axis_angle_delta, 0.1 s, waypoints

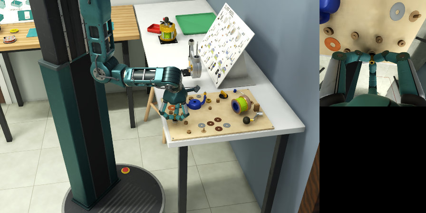R 300 126 36, 0 0 -100, 38 -92 0, 10, tips 0 -15 136, 10 6 137, -12 7 137. Base. Camera 910 -818 883, -48 66 -57, 82 57 -3

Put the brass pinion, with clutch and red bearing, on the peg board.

position: 0.0 0.0 -0.2; rotation: -0.40 -0.42 -0.82 0.3; gripper: 3.0; thumb: 0.0 -1.2 0.0; index: 1.2 0.7 0.0; middle: -0.9 0.5 0.0
base: 0.0 0.0 0.0
